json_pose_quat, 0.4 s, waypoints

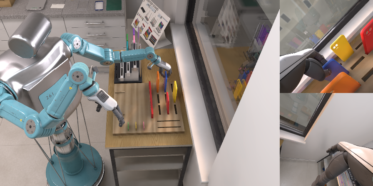R 538 -73 607, 0 0 -100, 100 0 0, 96, tips 15 -12 123, 21 106 124, 4 106 125. L 417 664 149, 3 2 -100, -86 -51 -3, 0, tips 17 -43 121, 22 -56 122, 4 -56 124. Base. Camera 989 -552 1466, -36 56 -75, 84 54 0
{"right": {"position": [0.538, -0.073, 0.607], "rotation": [0.000, -0.707, -0.707, -0.001], "gripper": 0.096, "thumb": [0.015, -0.012, 0.123], "index": [0.021, 0.106, 0.124], "middle": [0.004, 0.106, 0.125]}, "left": {"position": [0.417, 0.664, 0.149], "rotation": [0.014, -0.869, 0.495, -0.008], "gripper": 0.000, "thumb": [0.017, -0.043, 0.121], "index": [0.022, -0.056, 0.122], "middle": [0.004, -0.056, 0.124]}, "base": [0.000, 0.000, 0.000]}

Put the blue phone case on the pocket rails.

{"right": {"position": [0.538, -0.073, 0.606], "rotation": [0.000, -0.707, -0.707, 0.000]}, "left": {"position": [0.417, 0.664, 0.162], "thumb": [0.018, -0.048, 0.119], "index": [0.021, -0.051, 0.120], "middle": [0.004, -0.051, 0.122]}, "base": [-0.001, 0.001, 0.000]}
